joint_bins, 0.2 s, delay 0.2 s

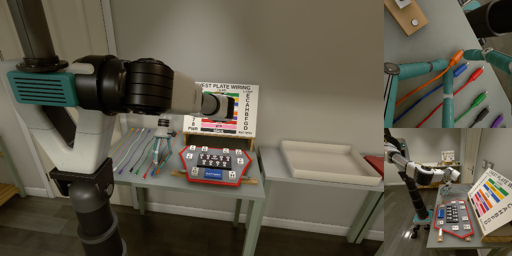R joints 63 30 -90 94 93 -90 -54, 407 -87 886, -49 2 -87, -41 88 25, 18, tips 0 -7 200, 28 16 202, -6 3 200. Torso joints 522. Base. Camera -415 -365 1549, 88 12 -46, 14 -99 2

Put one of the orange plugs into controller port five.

128 128 128 128 128 128 128 15 128 128 128 125 127 128 128 128 128 128 128 128 128
